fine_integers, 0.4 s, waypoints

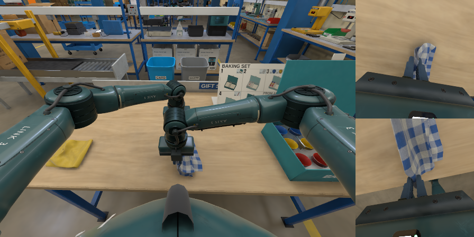R 370 2 99, 1 -3 -100, -2 -100 2, 10. L 536 0 96, 0 -5 -100, 0 -100 5, 8. Base. Head 0 43. Camera 112 0 557, 73 0 -68, 0 -100 0
36999,176,9898,31164,-311,148,1049,53582,-35,9570,30959,-62,5,777,0,0,0,5,7490

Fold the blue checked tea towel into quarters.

36830,-876,16228,31416,-318,32,550,53445,-1103,15958,31207,-55,-47,544,5,6,1,18,7492
